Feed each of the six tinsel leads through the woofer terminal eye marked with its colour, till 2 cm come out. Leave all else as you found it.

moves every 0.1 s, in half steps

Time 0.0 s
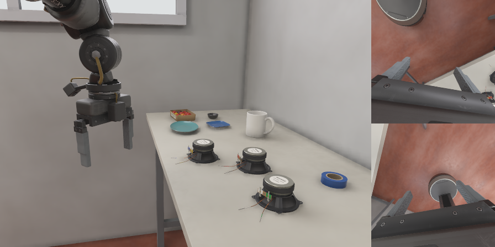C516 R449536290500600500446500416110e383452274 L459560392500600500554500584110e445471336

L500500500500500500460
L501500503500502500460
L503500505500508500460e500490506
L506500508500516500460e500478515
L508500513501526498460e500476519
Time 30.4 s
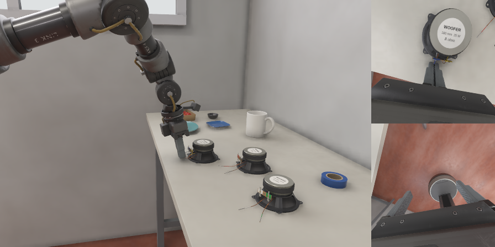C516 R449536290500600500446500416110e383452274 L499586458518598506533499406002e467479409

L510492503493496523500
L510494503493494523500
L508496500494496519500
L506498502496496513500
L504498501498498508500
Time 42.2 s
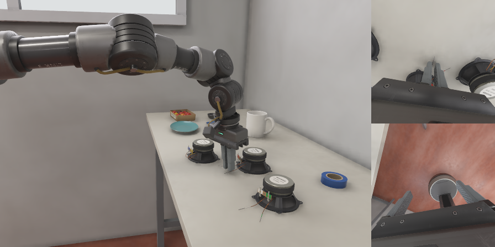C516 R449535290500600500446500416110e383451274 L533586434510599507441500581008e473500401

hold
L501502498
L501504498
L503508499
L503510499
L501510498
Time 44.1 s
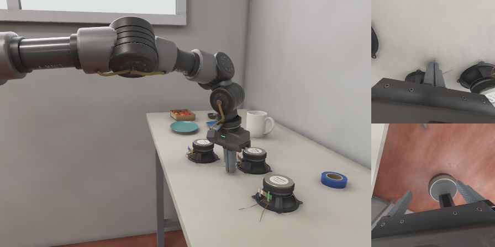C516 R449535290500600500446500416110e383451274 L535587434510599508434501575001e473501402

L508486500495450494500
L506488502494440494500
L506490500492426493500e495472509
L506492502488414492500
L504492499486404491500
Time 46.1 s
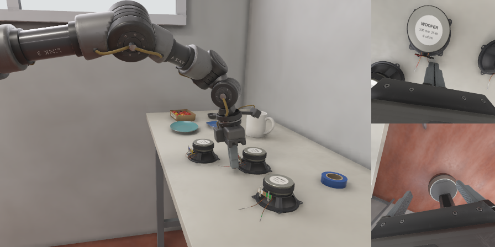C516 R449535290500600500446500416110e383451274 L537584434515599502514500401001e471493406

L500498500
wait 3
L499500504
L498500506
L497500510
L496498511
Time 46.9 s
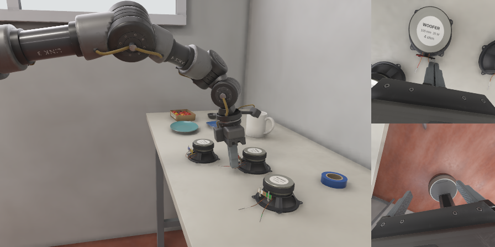C516 R449535290500600500446500416110e383451274 L537584435515599502514500401001e471493407

L498498512
L499498510
hold
hold
L502498501
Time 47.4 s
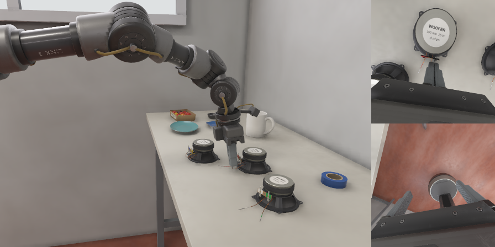C516 R449535290500600500446500416110e383451274 L537584437515599502514500401001e471493409

hold
L502498501
L502500501
L504498501
L506498500
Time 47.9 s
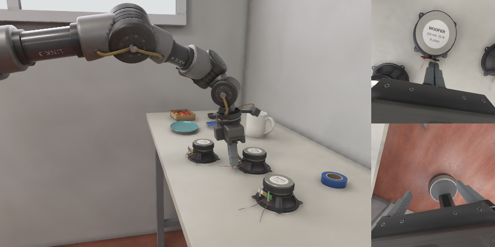C516 R449535290500600500446500416110e383451274 L538584438515599502514500401001e471494409

L506496500
L506496500
L506496502
L506498500
L506498500
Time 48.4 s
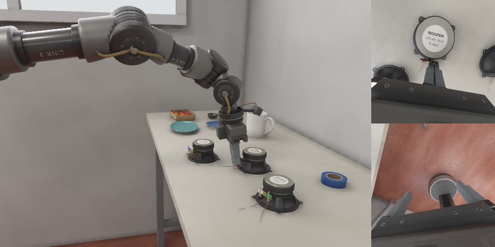C516 R449535290500600500446500416110e383451274 L539583438515599502514500401001e471495411

L504498501
hold
L500498500500500500508
hold
hold
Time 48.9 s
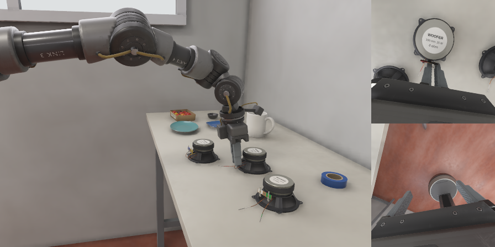C516 R449535290500600500446500416110e383451274 L540583438515599502514500401008e471496412

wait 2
L498498499
L496496499
L494496498
L492496500501500498500
L486500498500500492500
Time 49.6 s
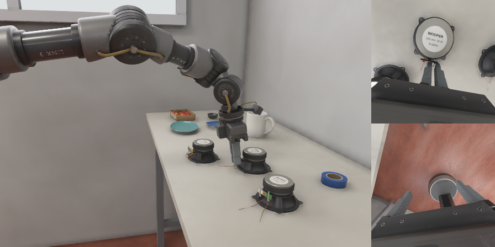C516 R449535290500600500446500416110e383451274 L539583438516599502514500401008e471494410

L482502497503500484500
L480504496503500478500
L480502498503500476500
L485500500503500482500
L491500501503500490500
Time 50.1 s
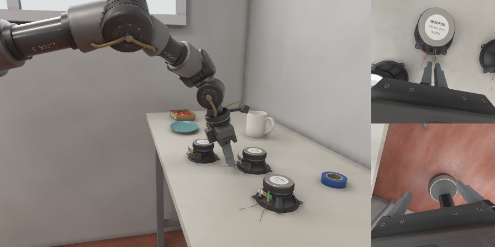C516 R449535290500600500446500416110e383451274 L535583437531595504514500401008e471487399

hold
hold
hold
hold
L501502498499500502500
L503508499499500504500
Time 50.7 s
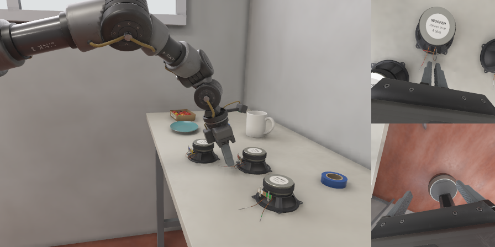C516 R449535290500600500446500416110e383451274 L535583437532595505514500401008e471487398

L506512500498498506500
L508514500500498508500
L508512500500498508500
L506510500500498506500
L502506501499498504500
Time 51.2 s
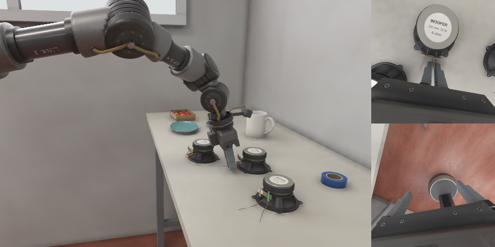C516 R449535290500600500446500416110e383451274 L536586437527596504515500401008e472491401

hold
hold
L501498498500500500497
hold
hold
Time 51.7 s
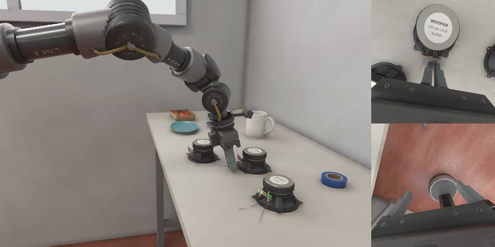C516 R449535290500600500446500416110e383451274 L536587437525597504516500401001e472492402

hold
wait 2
L502498501499500502500
L506496502499502504500
L508496502500502508500
L510496501499502510500
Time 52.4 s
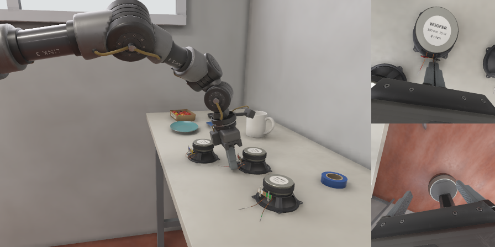C516 R449535290500600500446500416110e383451274 L537586438523597504515500401001e471493404

L510496501499502510500
L510496503500502508500
L508496502498502508500
L506496500498500506500
hold
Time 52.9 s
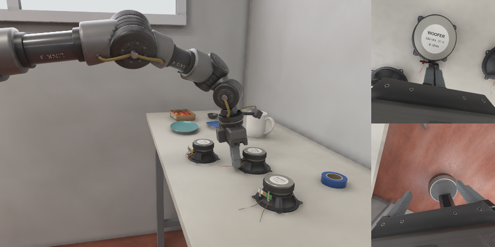C516 R449535290500600500446500416110e383451274 L540586438516599502514500401001e471497411

L502498501500500500508
hold
hold
hold
hold
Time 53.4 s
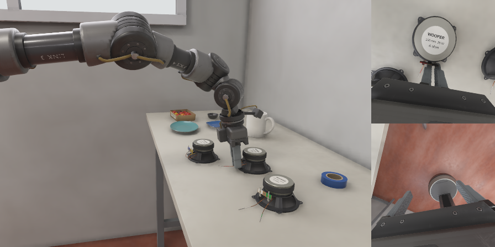C516 R449535290500600500446500416110e383451274 L540585438516599502514500401009e471498412

L498494499
L496488499
L494482498
L492484498
L487492496500500492500
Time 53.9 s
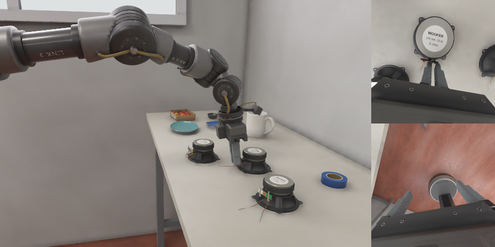C516 R449535290500600500446500416110e383451274 L539583438516599502514500401009e471495411

L480500496503500484500
L480502496503500478500
L480502498503500476500
L485500500503500482500
L492500500
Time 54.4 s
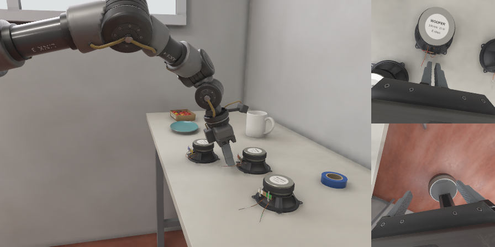C516 R449535290500600500446500416110e383451274 L535583437532595504513500401009e471488398

hold
L499502502500500500500
hold
L498500499
hold
L498498499498494499500
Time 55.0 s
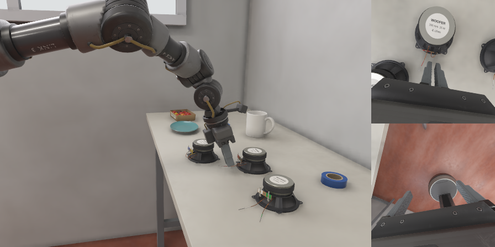C516 R449535290500600500446500416110e383451274 L535583437532595504514500401009e471488397

L499498502496486501500
L499498504489470501500
L496496505483450501500
L496494505476430503491
L496494507472414504500
